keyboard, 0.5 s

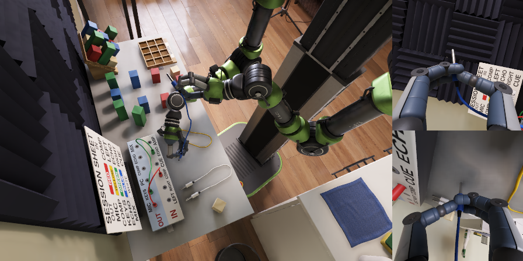R -2 924 333, 28 80 -54, 53 34 78, 0, tips 0 -9 128, 12 2 127, -12 13 132. L -22 540 410, -100 -9 2, -8 99 10, 0, tips 0 7 126, 12 1 128, -12 -14 132. Base. Camera 1747, 6 89 44, 100 -7 0

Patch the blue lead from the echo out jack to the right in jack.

R> a4 r42 s1 i1 l2 L> a3 f35 s24 k14 e2 l5
